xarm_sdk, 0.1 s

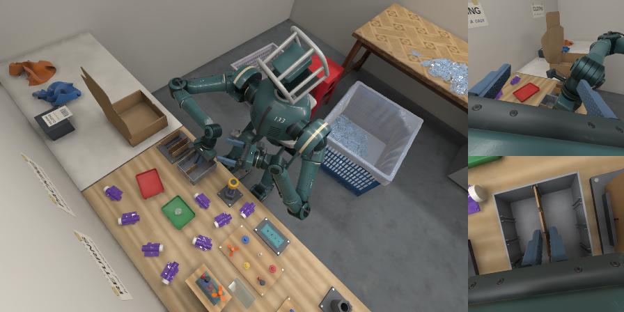R 445 -105 47, 42 -1 -91, 0 -100 1, 14. L 401 12 277, 47 -88 -7, -84 -42 -34, 110. Base. Camera 784 319 1098, -41 -28 -87, -71 70 11
right.set_servo_cartesian([445.0, -105.1, 46.6, 179.3, -25.1, 0.0])
right.set_gripper_position(105)
left.set_servo_cartesian([401.3, 11.7, 276.6, -101.7, -69.7, -141.0])
left.set_gripper_position(850)
base.move(0.0, 0.0, 0.0)

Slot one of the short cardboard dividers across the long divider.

right.set_servo_cartesian([445.0, -105.1, 47.2, 179.3, -25.1, 0.0])
left.set_servo_cartesian([401.2, 11.8, 276.8, -101.7, -69.7, -141.0])
base.move(-0.1, 0.1, 0.0)
